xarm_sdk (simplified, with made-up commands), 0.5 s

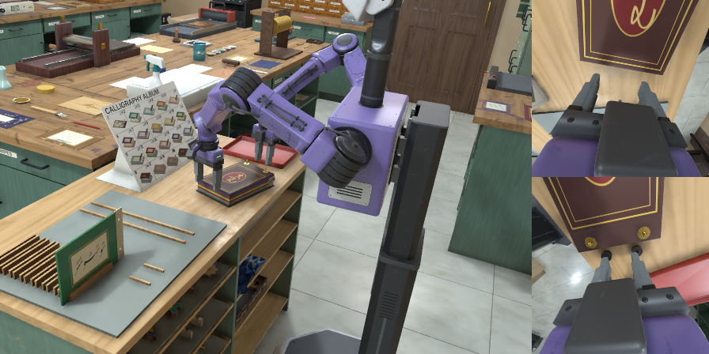R 424 -262 874, 1 5 -100, 94 -34 0, 39. L 520 1 873, -2 -5 -100, -94 34 0, 71. Base. Camera -96 1331 1614, 27 -86 -44, -94 -34 8
right.set_servo_cartesian([424.1, -262.1, 873.8, -179.7, -2.9, 70.0])
right.set_gripper_position(354)
left.set_servo_cartesian([519.8, 1.4, 873.3, -179.9, -2.8, -110.1])
left.set_gripper_position(641)
base.move(0.0, 0.0, 0.0)

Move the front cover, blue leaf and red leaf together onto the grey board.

right.set_servo_cartesian([425.1, -258.8, 849.6, -179.9, -3.4, 70.0])
left.set_servo_cartesian([517.6, -4.2, 850.8, -179.9, -2.8, -109.6])
